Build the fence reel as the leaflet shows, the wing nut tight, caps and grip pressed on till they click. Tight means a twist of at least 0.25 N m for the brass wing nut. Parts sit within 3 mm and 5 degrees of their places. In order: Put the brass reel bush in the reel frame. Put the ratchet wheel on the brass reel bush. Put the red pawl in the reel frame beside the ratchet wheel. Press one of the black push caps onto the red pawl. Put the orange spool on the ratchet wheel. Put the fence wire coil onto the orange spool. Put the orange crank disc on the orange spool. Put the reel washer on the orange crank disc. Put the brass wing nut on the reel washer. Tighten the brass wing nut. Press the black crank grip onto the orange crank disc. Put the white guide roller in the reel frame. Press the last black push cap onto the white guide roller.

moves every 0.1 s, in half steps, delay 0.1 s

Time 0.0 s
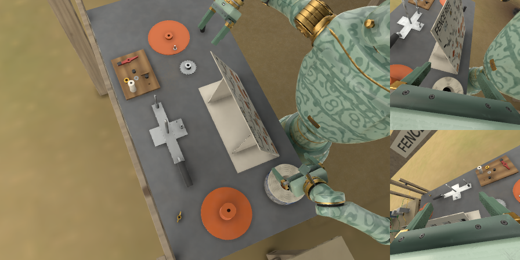C569 R515732431441560446461538584110e583750499 L585756324476566571591490541110e665741267

hold
L502492498500496500500
L506482497498492500500
L511466493496484500500
L515448489494474501500
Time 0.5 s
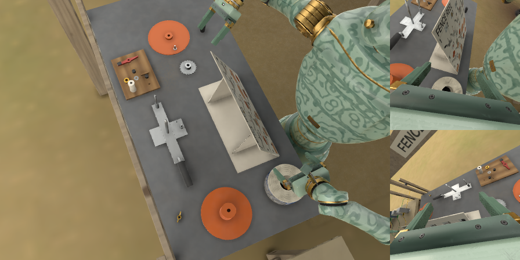C569 R514732431441560446461538584110e583750499 L586752323471567568588490547110e668740266

L519436484492468501500
L520432482492464501500
L518432482492462499500
L518434482492462499500
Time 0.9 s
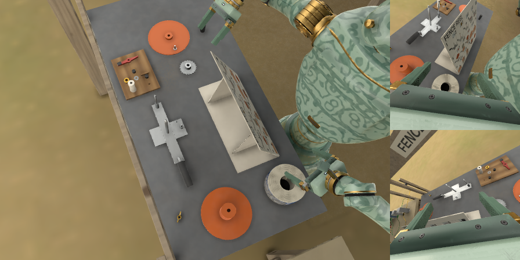C569 R515732431441560446461538584110e583750499 L590740320457570557575494565110e673735264

L518436482492464499500
L518438482492464497500
L518440482492464497500
L516444482492466497500
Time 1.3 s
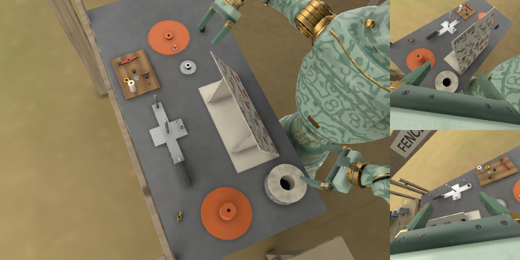C569 R515732431441560446461538584110e583750499 L594726316444575536552498585110e675723261

L515454487494472497500
L511470491496480498500
L506484495498490498500
hold
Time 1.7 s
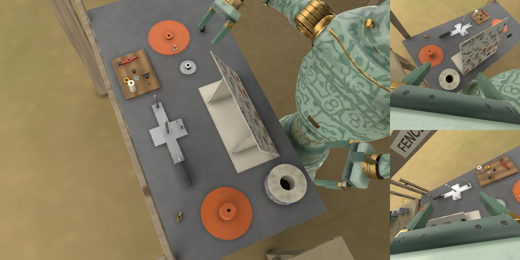C569 R515732431441560446461538584110e583750499 L596719313440577524538500593110e675717260

L500498500500500500500
hold
hold
B500498501
B500492503
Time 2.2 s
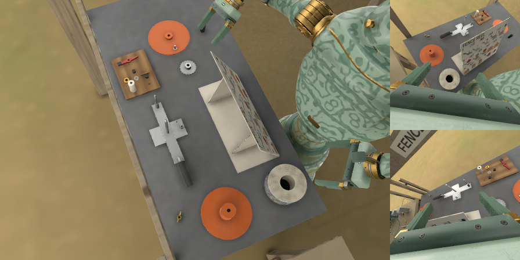C569 R515732431441560446461538584110e582750499 L596718313440577524538500593110e675716260

B499483506
R498500504 B499474509
B499466512
B499460514
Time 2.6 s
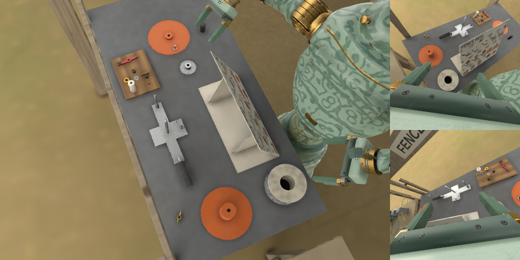C569 R509731435442560445460537584110e574750505 L594718319440576523536500593110e672716269

B499456516
B499452517
B499450518
B499450517
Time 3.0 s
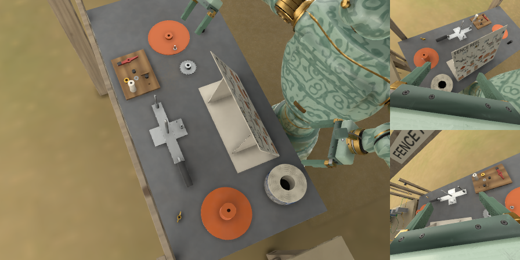C569 R496731443444560442456537581110e557750517 L586718331439576520531500595110e666716286

B499452517
B499454516
B499459515
B499465512
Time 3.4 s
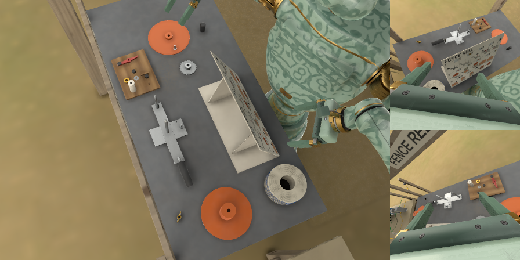C569 R483732451447560440452538579110e543750526 L577718343438577517527500596110e661716299

B499472510
B499480507
B499489504
hold
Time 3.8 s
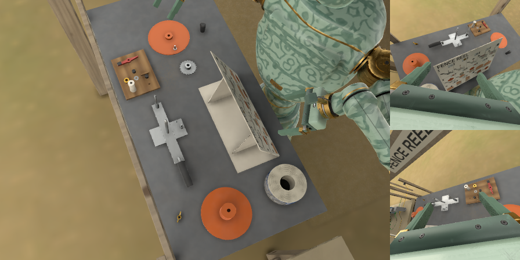C569 R474732456449560438450538578110e532750532 L571718351438577515524500597110e657716309

hold
hold
hold
hold
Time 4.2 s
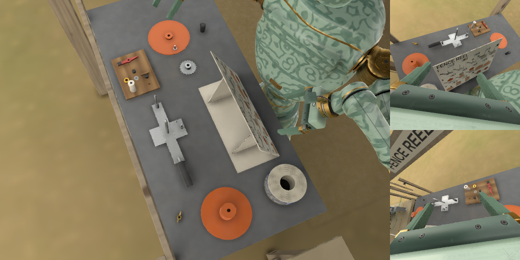C569 R474731456449560438450538578110e531750533 L572718351437576515524500597110e656716310

hold
hold
hold
hold
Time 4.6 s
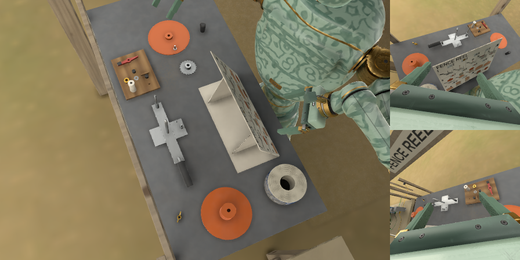C569 R474731456449560438450538578110e531750533 L571718351438577515524500597110e656716310

R494498501498504500500
R488494501496508500500
R482492502494510503500
R478488502490514505500e502498502
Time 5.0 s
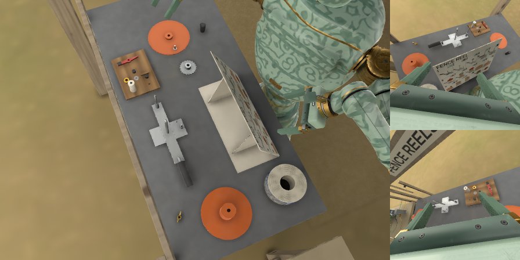C569 R472731457447558439452539579110e531750533 L571718352438577515524500597110e656716310

R470486505488518505500e502496504
R466482505486520505500e498496500
R460476506483524508500e496500498
R456472506481526510500e496500498
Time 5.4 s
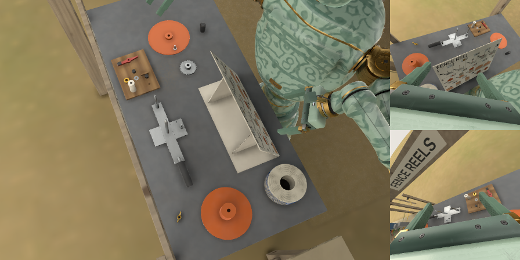C569 R465728457437551442461545581110e530749533 L571718352437577515524500597110e656716310

R455468508479526512500e496498498
R453462510477526516500e498500500
R453456510474526518500e496498500
R455450510472524523500e496498498
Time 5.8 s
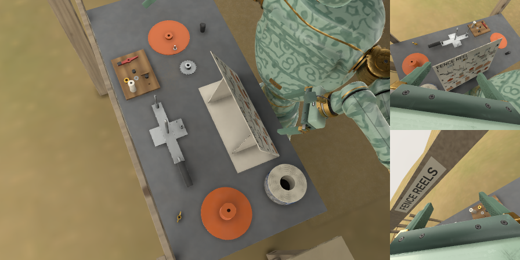C569 R454719459420533449473556578110e529749533 L571719352438577515524500597110e656716310

R459444510472522527500e496498498
R463438509470520529500e496498498
R470432507469516533500e494498497
R478428502471510535500e494498499
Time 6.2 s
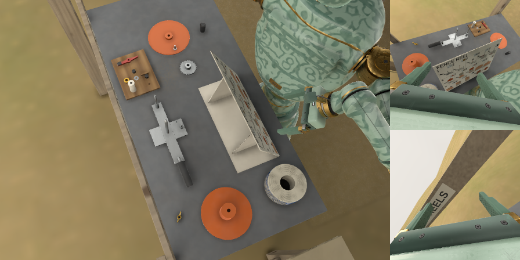C569 R446707461410505457471566569110e528748532 L571718352437577515524500597110e656716310

R488428497473504539500e496498498
R499428490476500540500e494496497
R512432481480494540500e494500497
R524436472486486541500e494498497
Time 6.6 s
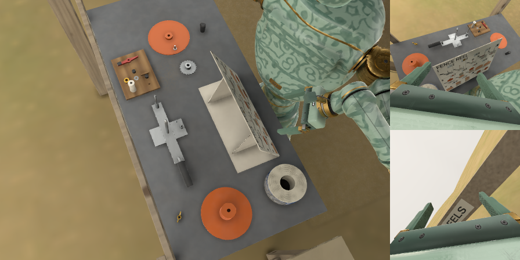C569 R445694459412477459455568559110e527747532 L571718352438577515524500597110e656716310

R533446461492480541500e494498499
R540460450497476538500e494498499
R547472442503472536500e492496497
R552490435511468533500e494496499
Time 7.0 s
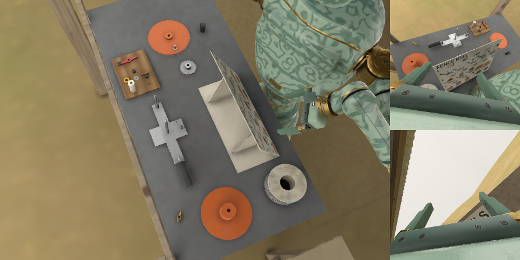C569 R452684450429453448430554547110e525746532 L571718352438577515524500597110e656716310

R556510431519466528500e496500498
R556528427526466524500e494496499
R552544427532468517500e492494497
R546564430537470513500e494496499
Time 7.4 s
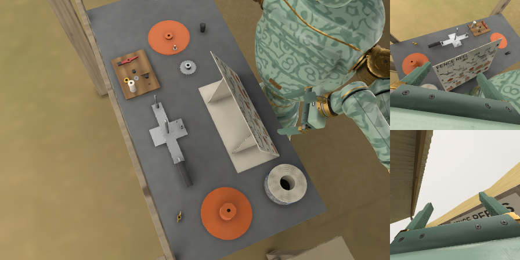C569 R463687435453451427412533534110e524745531 L571718352438577515524500597110e656716310

R538578436541474508500e494496499
R529592443544478502500e492494497
R518602454548484498500e494494501
R509606465550490495500e494492501
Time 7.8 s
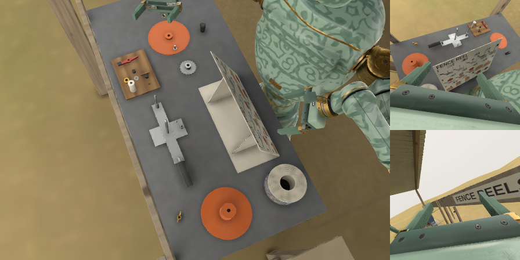C569 R470705422469474408406522525110e522745531 L571718352438577515524500597110e656716310

R500610478550496494500e494492501
R493608489547502492500e494492501
R486604499545506492500e494494501
R479598510543510492500e494494499
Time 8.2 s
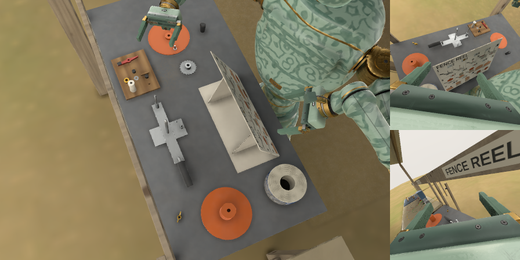C569 R469730418470513405407517532110e521743531 L571718351438577515524500597110e656716310

R476590518541514492500e494494499
R474580524537518493500e494494499
R472570529534520493500e494494499
R471560531530520495500e496498498
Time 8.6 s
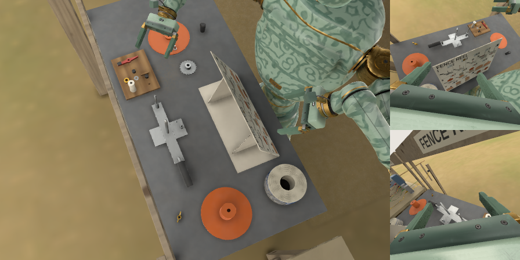C569 R464746422462536415411512545110e520743531 L571719352438577515524500597110e656716310

R471550531526520496500
R473542531522518498500
R476536528518518498500
R480528526514516499500
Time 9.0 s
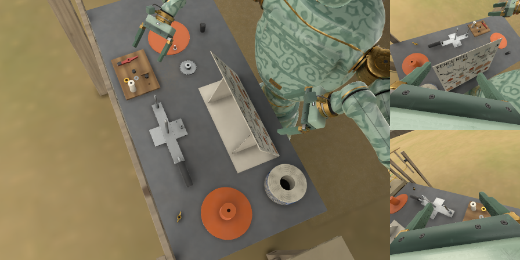C569 R458757429452551429419505558110e519742530 L571718352438577515524500597110e656716310

R484520522512514499500
R487516517510510499500
R491510513506508499500
R497504508
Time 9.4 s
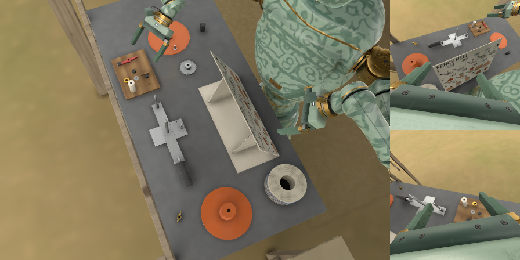C569 R455761433446557438425501566110e519741530 L571718351438577515524500597110e656716310

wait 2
R500500500
hold
R500502500502500500461
R494512497
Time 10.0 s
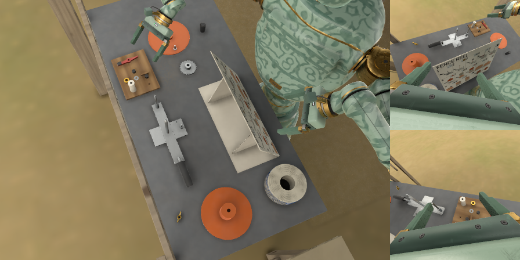C569 R455762434446557439425500567110e519741530 L571718352438577515524500597110e656716310

R485528493504500498460
R473554492507500493464
R459574494511502491500
R450586501513502489500
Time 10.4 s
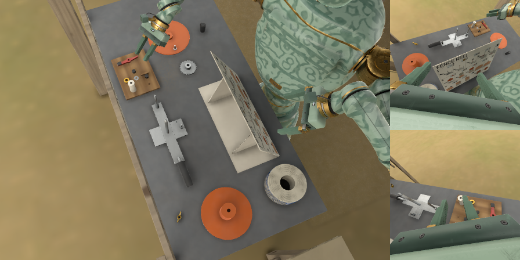C569 R450770432447562441426500567036e515740529 L571718352438577515524500597110e656716310

R444592507513502489500
R441594509513502489500
R440592507513502489500
R444586497513502489500
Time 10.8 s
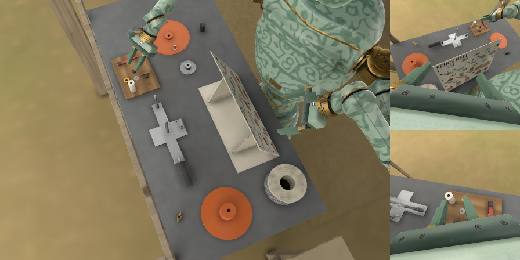C569 R438789434452571449427500568036e507739521 L571718352438577515524500597110e656716310

R452578484513502489500
R468558479511500491500
R482536480507500493500
R493516489
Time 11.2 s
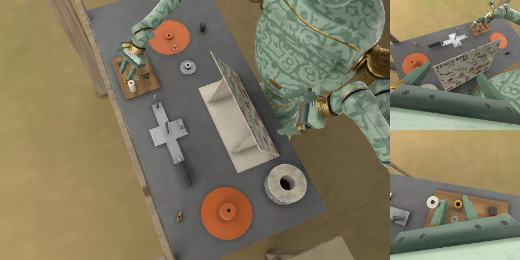C569 R429804431457578455427500569036e502748509 L571719351438577515524500597110e656716310

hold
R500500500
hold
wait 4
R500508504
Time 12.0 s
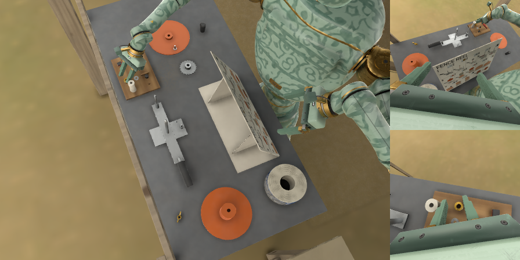C569 R428805430458579456428500569036e502750505 L571718352438577515524500597110e656716310

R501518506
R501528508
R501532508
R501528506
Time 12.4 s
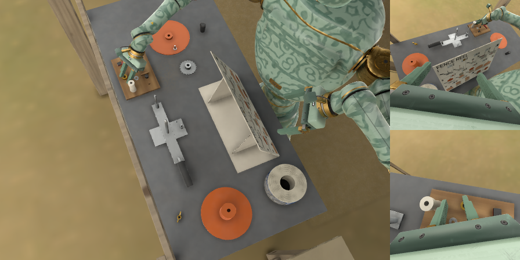C569 R428810431458579456428500569036e502751505 L571718352438577515524500597110e656716310

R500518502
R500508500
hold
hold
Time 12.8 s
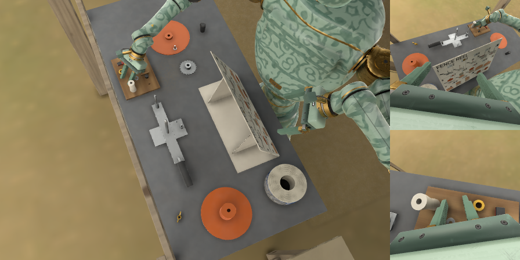C569 R428813432458579456428500569036e503753504 L571718351438577515524500597110e656716310

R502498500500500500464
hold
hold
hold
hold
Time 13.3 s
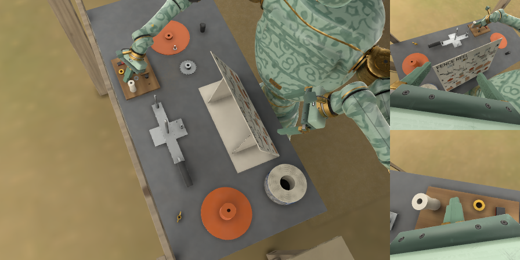C569 R428813432458579456428500569000e503753504 L571718352438577515524500597110e656716310

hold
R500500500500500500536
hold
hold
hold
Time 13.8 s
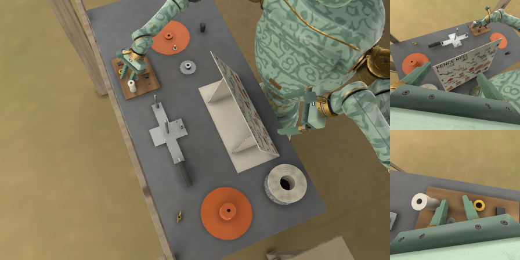C569 R428813432458579456428500569036e503753504 L571718351438577515524500597110e656716310

R500494500
R500488500
R500478498
R502468496
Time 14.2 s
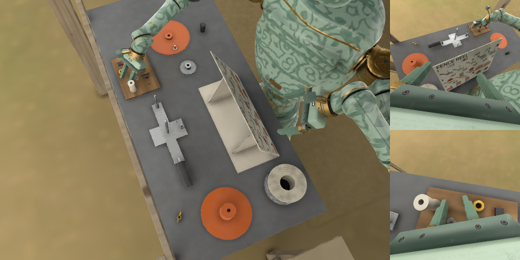C569 R428812432458579456428500569036e503753504 L571718351438577515524500597110e656716310

R501466494
R500474496
R500484496
hold
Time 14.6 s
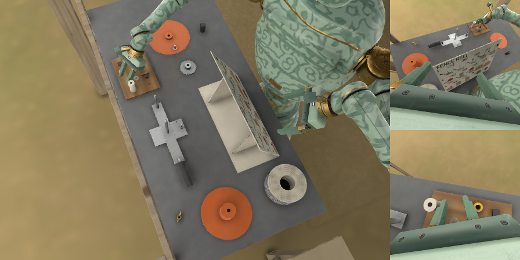C569 R428806431458579456428500569036e502750505 L571718351438577515524500597110e656716310

hold
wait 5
R493498513
R484500528
R474500547
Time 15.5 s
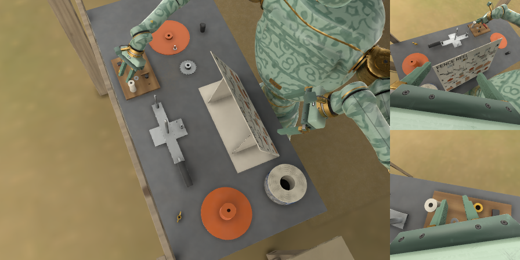C569 R427805432458579456428500569036e502749506 L571718351438577515524500597110e656716310

R471500557
R476498546
R483496530500502502500
R493498515
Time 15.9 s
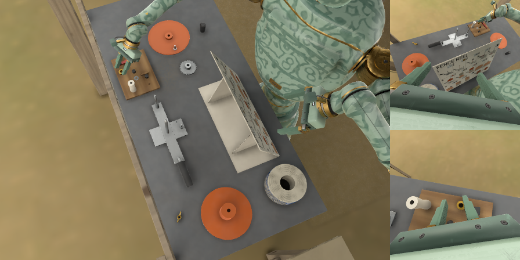C569 R423805441458579455427500569036e502746509 L571718352438577515524500597110e656716310

R499500506500500500500
hold
hold
hold
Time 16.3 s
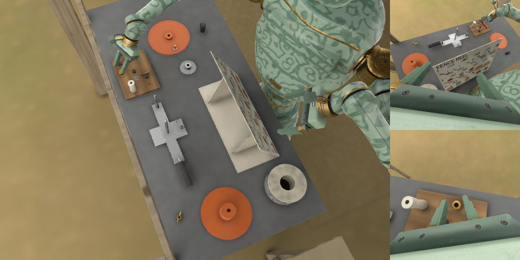C569 R421805443457579456428500569036e502746509 L571718352438577515524500597110e656716310

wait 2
R502508498
R502518498
R502528500
R500532500
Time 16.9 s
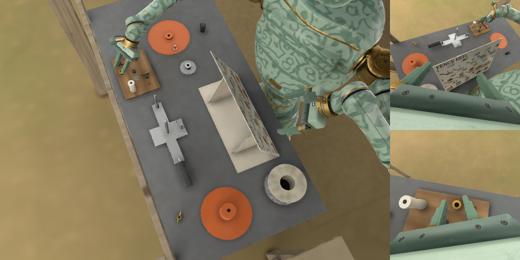C569 R422809443457579456428500569036e502748508 L571718351438577515524500597110e656716310

R500528500
R500518500
R500508502
hold
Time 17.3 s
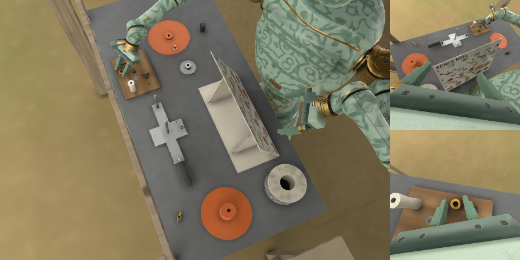C569 R421813443457579456428500569036e503750506 L571718351438577515524500597110e656716310

hold
R502498500500500500464
hold
hold
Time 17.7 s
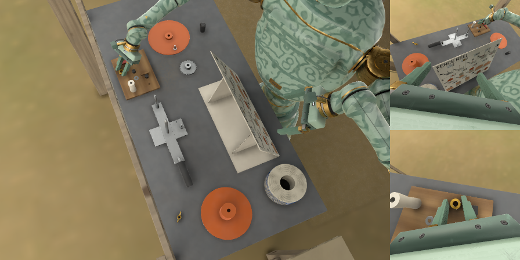C569 R422813443457579456428500569023e503750506 L571718351438577515524500597110e656716310

hold
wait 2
R500490500e502502500
R500478500
R502462498
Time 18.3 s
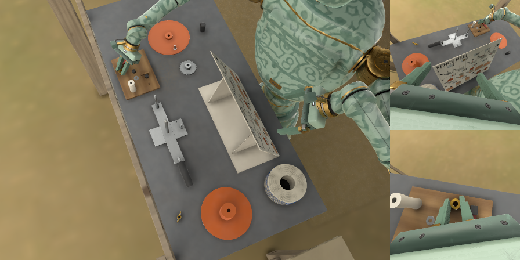C569 R422812443457579456428500569022e503750507 L571718351438577515524500597110e656716310

R506448495500498500500
R516438482500494500500
R531436467500490500500
R548438450500484500500
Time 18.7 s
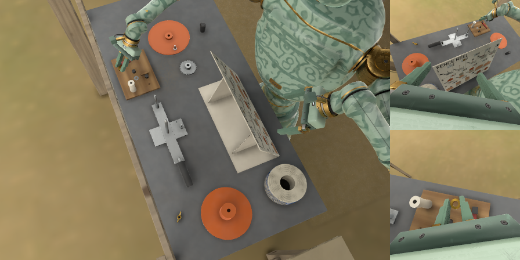C569 R424801440458579455426499567022e502745510 L571718352438577515524500597110e656716310

R558442434498478498500
R562448426498474498500
R563454420500474500500
R565460416500474500500
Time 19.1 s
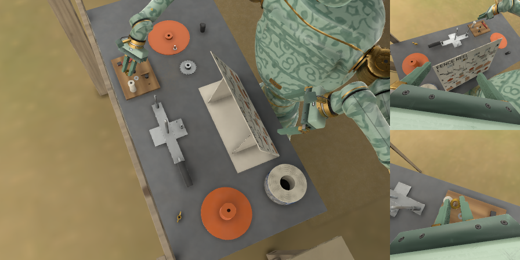C569 R437788424467579448415499553022e499741510 L571718352438577515524500597110e656716310

R567464416500472500500
R567468416498470500500
R566470414498470500500
R568474411500470498500
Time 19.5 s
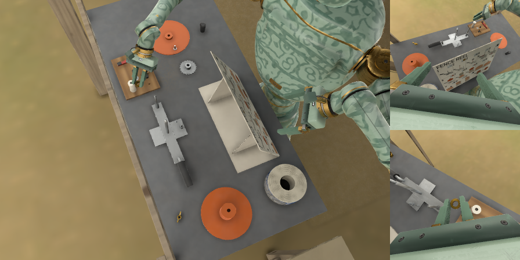C569 R451782406478579442406499535022e496743502 L571718352438577515524500597110e656716310

R568478411500468500500
R570480413500466500500
R573482417500466500500
R571484423500468500500e494516436
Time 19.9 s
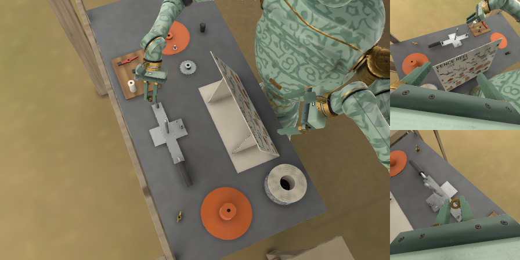C569 R464778390491579440401500514022e493746492 L571718351438577515524500597110e656716310

R566488434498470500500
R554492451498476498500
R535494469500484500500
R519496486
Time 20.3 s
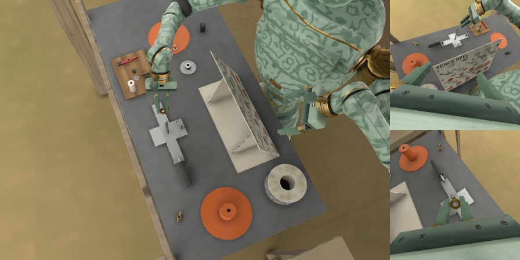C569 R476776377503579438400500495022e492748480 L571718351438577515524500597110e656716310

R506498497500498500500
hold
hold
hold
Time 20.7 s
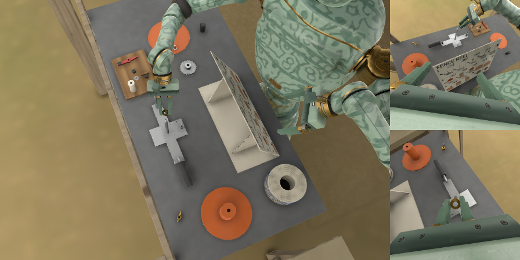C569 R477776376504579439400500493022e492748478 L571718351438577515524500597110e656716310

R500498500
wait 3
R502500500
R502500496
R501502494
R501502492
